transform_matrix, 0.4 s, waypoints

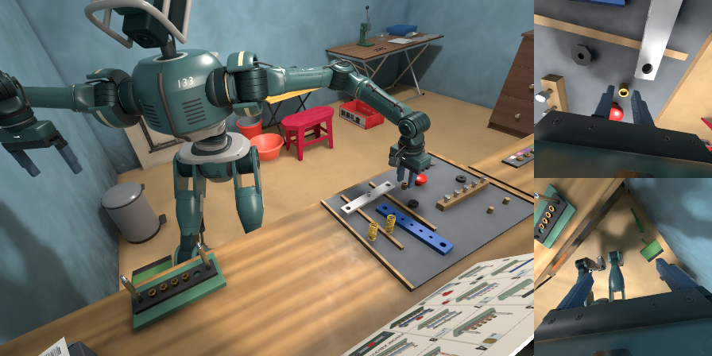R 329 -255 310, 0 0 -100, 0 -100 0, 110. L 123 692 41, -5 9 -99, -87 -49 0, 30. Base. Camera 826 359 623, -79 -13 -60, -7 99 -13
right matrix: 1.000 0.000 0.000 0.329 0.000 -1.000 0.000 -0.255 0.000 0.000 -1.000 0.310; gripper: 0.110
left matrix: 0.488 -0.871 -0.051 0.123 -0.867 -0.490 0.092 0.692 -0.105 0.000 -0.994 0.041; gripper: 0.030
base: 0.000 0.000 0.000

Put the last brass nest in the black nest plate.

left matrix: 0.489 -0.871 -0.050 0.123 -0.867 -0.491 0.085 0.692 -0.099 0.002 -0.995 0.031
base: 0.000 0.000 -0.001
